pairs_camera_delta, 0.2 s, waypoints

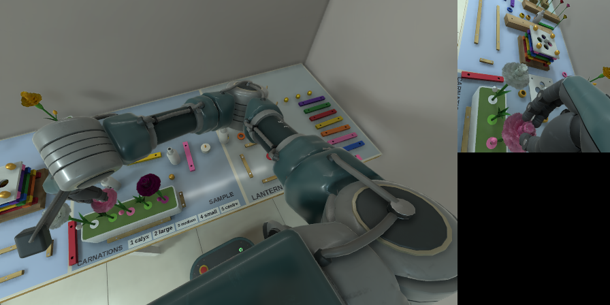R -287 94 404, 0 49 87, -99 -14 8, 13, tips 15 31 125, 24 59 126, 6 60 126, -10 40 66, -21 39 60. Base. Head -26 60. Camera 618, 0 -49 -87

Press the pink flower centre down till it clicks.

position x=-1 y=-2 z=-2 grip=-13 thumb thumb_x=+0 thumb_y=+4 thumb_z=-1 index index_x=-1 index_y=+1 index_z=+0 middle middle_x=+0 middle_y=+0 middle_z=-1 ring ring_x=+0 ring_y=+0 ring_z=-3 little little_x=+1 little_y=+0 little_z=-3 | base forward=+0 left=+0 turn_left=+0.0
